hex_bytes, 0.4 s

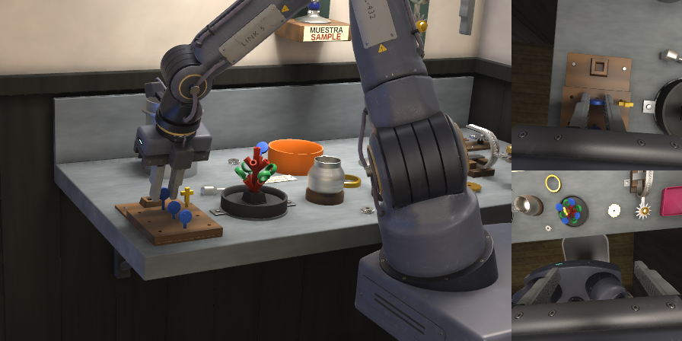R 414 171 1458, 0 100 0, 89 0 46, 110. L -125 451 1320, -16 94 30, 88 0 47, 20. Base. Camera 499, 2 29 96, 100 -6 0

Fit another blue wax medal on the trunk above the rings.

8008008008008008000008C08DD689885663639FFE800800800
